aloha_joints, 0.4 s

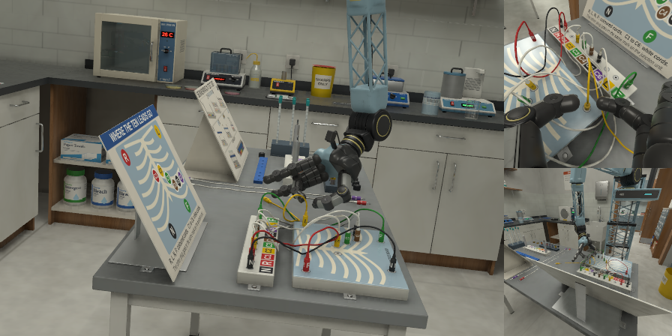R joints 41 80 -7 108 -77 -60 83, 551 -233 884, 62 48 -63, 62 -79 0, 24, tips 0 -25 158, 30 119 163, 0 23 160, -30 124 157. Torso joints 831. Camera 908 1138 1298, -15 -96 -24, -99 13 9
[0.720, 1.394, -0.128, 1.878, -1.341, -1.042, 1.444, 0.16, 0.000, -0.025, 0.158, 0.030, 0.119, 0.163, 0.000, 0.023, 0.160, -0.030, 0.124, 0.157, 0.831]

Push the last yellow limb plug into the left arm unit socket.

[0.613, 1.226, -0.246, 1.892, -1.583, -0.920, 1.586, 0.16, 0.000, -0.025, 0.158, 0.030, 0.122, 0.159, 0.000, 0.023, 0.160, -0.030, 0.125, 0.157, 0.833]
